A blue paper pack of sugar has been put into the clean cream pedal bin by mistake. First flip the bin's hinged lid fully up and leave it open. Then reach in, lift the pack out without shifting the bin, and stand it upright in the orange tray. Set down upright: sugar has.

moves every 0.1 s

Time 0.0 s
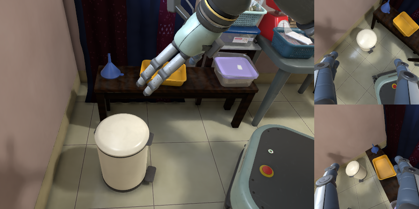C543 R554554454417556501524532592126t500425646i512574647m488574647e620526435 L513565344471590531573500569127t500575645i512426647m488426647e554519320

R500499500 L500499500t500499500i500501500m500501500
R501498501 L498503502499501501500t500488500i500512500m500512500
R502496502 L495509506497502503500i500512500m500512500
R503492504501501501500 L491521514493504506500t500489500i500511500m500511500
R504488506502502502500 L487533522489507510500t500493500i500511500m500511500
R506484508503503502500 L485544527486509512500t500494500i500511500m500511500
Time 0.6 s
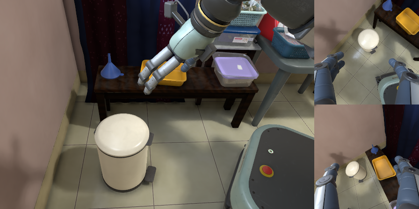C543 R555552455417556503524532592126t500425646i512574647m488574647e621525436 L510571347467591527575508566104t500561646i512441647m488441647e553523324

R508480510504503502500 L485552531485510514500t500495500i500511500m500511500
R510476511504503503500 L488557532484510515500t500494500i500511500m500511500
R512474513504503503500 L492560532484510516500t500493500i500511500m500511500
R513472513505504504500 L497561531484510516500t500492500i500511500m500511500
R513471514505504503500 L501562528484511516500t500491500i500505500m500505500
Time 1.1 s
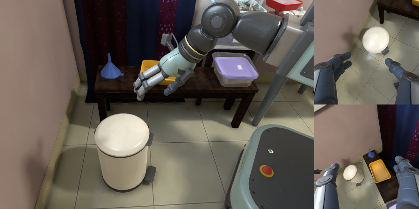C543 R558544460415553509527528592126t500425646i512574647m488574647e625519436 L505591358454588513579534551080t500553646i512456647m488456647e556542341

R513470513505504504500 L506562525484511515500t500491500i500504500m500504500
R513471513505504503500 L510562521484511515500t500491500
R513472512505504504500 L514560517484510515500t500501499i500503499m500503499
R512475512505504503500 L517557512484510515500t500492499i500510499m500510499
R510478510504503503500 L516554511484510515500t500496500i500503500m500503500
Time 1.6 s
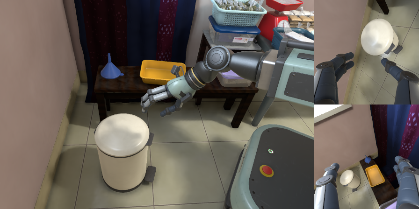C543 R564532466414547517531523592126t500425646i512574647m488574647e630513437 L507617368437578501575560528064t500543646i512462646m488462646e566567353

R508482508503502502500 L512551513485510514500t500487498i500507499m500507499
R506486506502502502500 L506544514487509512500t500500501i500495500m500495500
R504490505 L502533512490507509500t500502500
R502493503501501501500 L501521508494504505500
L500510504497502502500
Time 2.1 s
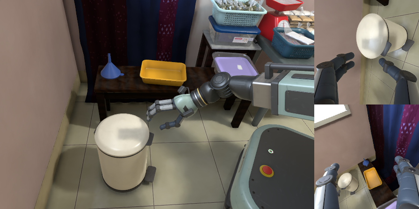C543 R567525469413544521533521592126t500425646i512574647m488574647e632510437 L510636373424565495564576505059t500538646i512463646m488463646e573586359

hold
hold
hold
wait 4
R500500500
R500504500e500505500 L500504500e500505500
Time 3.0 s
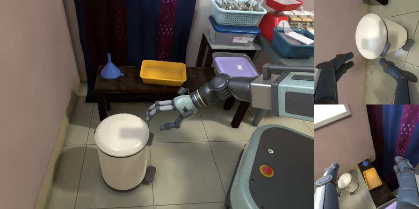C543 R567525469413544522533521592126t500425646i512574647m488574647e632510437 L510637373424564495564576504060t500539645i512462646m488462646e573587360

R500512500e500513500 L500512500e500513500
R500522500e500523500 L500522500e500523500
R500530500e500530500 L500529500e500530500
R500535500e501535499 L500535499e500535500
R500537500e501536499 L500537499e500537501
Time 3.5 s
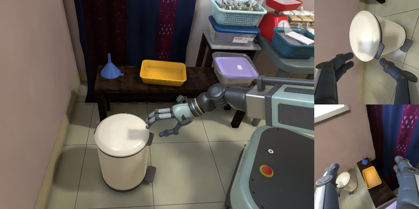C543 R567534469413544522533521592126t500425646i512574647m488574647e632519437 L510646373424564495564576504060t500539645i512462646m488462646e573596360

R500534500e500534499 L500534500e500534501
R500529500e500530500 L499529500e500530501
R500522500e500524500 L500522500e500524500
hold
L500505500
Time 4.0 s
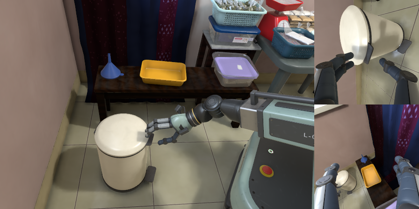C543 R567546469413544522533521592126t500425646i512574647m488574647e632531437 L510658373424564495564576504060t500539645i512462646m488462646e573608360

hold
hold
hold
hold
L492501501
L485503502
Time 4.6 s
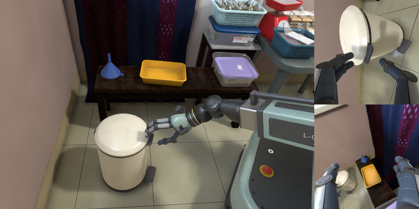C543 R567546469413544522533521592126t500425646i512574647m488574647e632531437 L510658373424564495564576504060t500539645i512462646m488462646e572608360

L478504504
L478502504
L482495503
L488486502
L492473501500499500500
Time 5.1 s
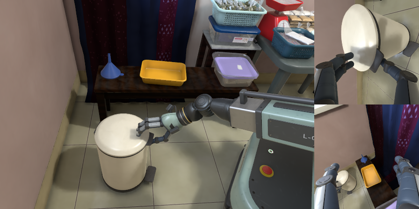C543 R567546469413544522533521592126t500425646i512574647m488574647e632531437 L502658374424565495564576504060t500539645i512462646m488462646e565608361

L494463501500498500500
L491451502500496500500
L486443503500495499500
L479437505500494498500t500498500
L472436506500494498500
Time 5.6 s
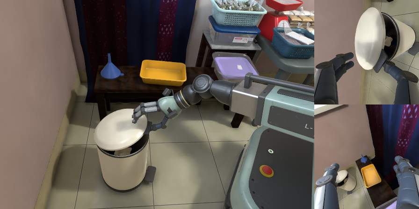C543 R567546469413544522533521592126t500425646i512574647m488574647e632531437 L499641375425565492565576507062t500541645i512462646m488462646e562592364

L466438508500494498500
L460442509501494498500t500497500
L454447510501493498500
L449452511501493498500
L445458513500494498500t500497500
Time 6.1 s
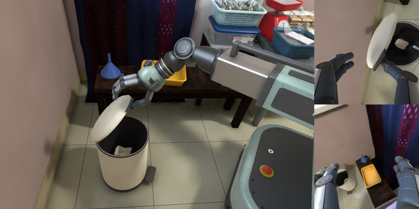C543 R567546469413544522533521592126t500425646i512574647m488574647e632531437 L482615378429568485567573514061t500540646i512462646m488462646e544573371

L443465513500494499500t500497500
L444473513500494499500t500497500
L448480511500495499500
L455486510500496499500
L463491508500497499500
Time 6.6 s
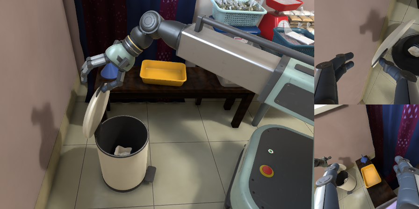C543 R567546469413544522533521592126t500425646i512574647m488574647e632531437 L459604382432570480567571519059t500538646i512462646m488462646e521563380

L470495507
L475497506501498500500
L480498505t500500499
L483499504t500501500
L489499502
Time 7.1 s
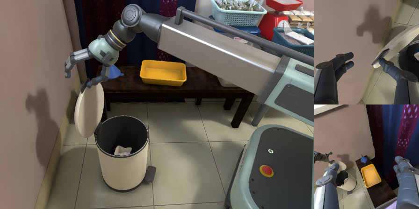C543 R567546469413544522533521592126t500425646i512574647m488574647e632531437 L449603384433571478567571522059t500538645i512462646m488462646e510561383

Lt500501500
Lt500501500
hold
hold
L506496499502498499500t500513500i500488500m500488500
L514492497504495498500t500520499i500484500m500484500
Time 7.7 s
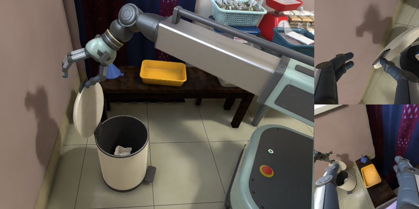C543 R567546469413544522533521592126t500425646i512574647m488574647e632531437 L447603384433571478567571522062t500540645i512462646m488462646e509561383

L526489494508491496500t500516499i500486500m500486500
L536491491511487495500t500506500
L542500490514484494500
L545509489515483493500t500498501
L544518490515482492500t500499500
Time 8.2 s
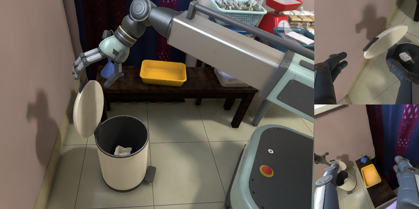C543 R567546469413544522533521592126t500425646i512574647m488574647e632531437 L460601382440577479566563541093t500556645i512446646m488446646e518556380

L541523490516482492500
L535530492516482492500
L528537493516482492500
L519546495516482492500
L511552496516482492500
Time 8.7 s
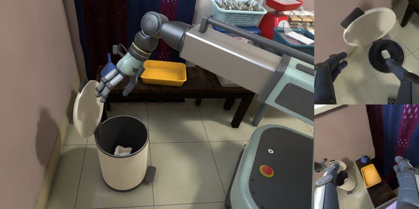C543 R567546469413544522533521592126t500425646i512574647m488574647e632531437 L475613379453587484557543570093t500555645i512446646m488446646e525563374

L504559497516482492500
L500563498516482492500
L499566499516482492500
L498566499516482492500
L498567499516483493500
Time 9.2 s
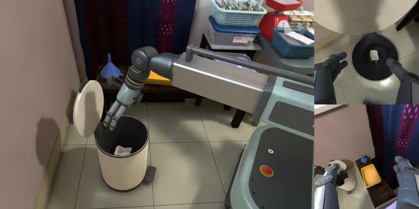C543 R567546469413544522533521592126t500425646i512574647m488574647e632531437 L477638379465594495539520590093t500555645i512446646m488446646e519581368

L498567499515484493500
L498569499511488495500
L499570500507492496500
L499568500504496498500
L500564499
